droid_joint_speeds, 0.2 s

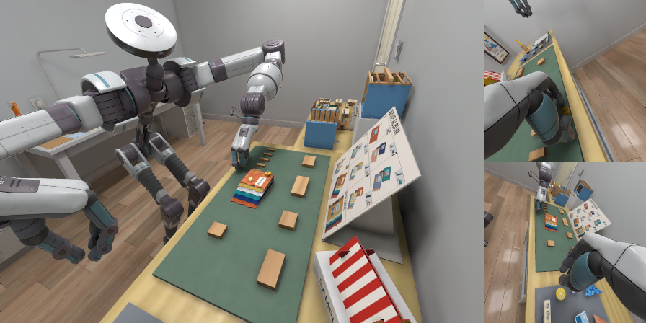R joints 130 74 -74 82 120 -91 -57, 697 -531 224, -1 0 -100, 34 94 -1, 4, tips 22 46 153, 29 71 155, 6 70 154. L joints 145 51 -118 130 86 -36 6, 563 47 12, 0 1 -100, -29 96 0, 17, tips 24 -32 133, 25 -84 135, 9 -54 93. Torso joints 274. Camera 1048 -542 506, -54 65 -53, 80 60 -7

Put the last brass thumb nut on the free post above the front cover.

[0.00, 0.00, 0.00, 0.00, 0.00, 0.00, 0.00, 0.97, 0.000, 0.000, 0.000, 0.000, 0.000, 0.000, 0.000, 0.000, 0.000, -0.03, 0.00, -0.01, -0.01, -0.05, 0.02, 0.02, 0.86, 0.000, 0.000, 0.000, 0.000, 0.000, 0.000, 0.000, 0.000, 0.000, 0.000]
